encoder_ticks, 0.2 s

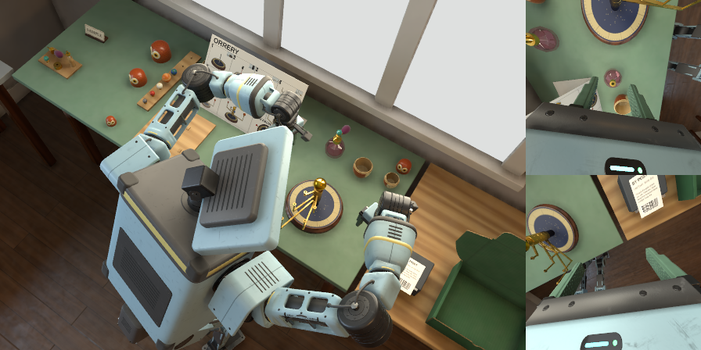R joints -2 133 31 106 127 -79 33, 447 -340 301, -1 0 -100, 0 -100 0, 110. L joints 118 26 -79 98 -83 99 -22, 481 83 243, 0 -5 -100, -100 9 -1, 53. Torso joints 436. Base. Camera -150 -503 1635, 32 35 -88, 76 -65 2
2020,3558,2400,3250,3490,1147,2424,110,3395,2346,1145,3166,1105,3175,1802,53,436,0,0,2048

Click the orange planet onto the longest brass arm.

2017,3559,2400,3251,3489,1149,2424,110,3395,2449,1139,3229,1117,3165,1837,53,437,0,0,2048
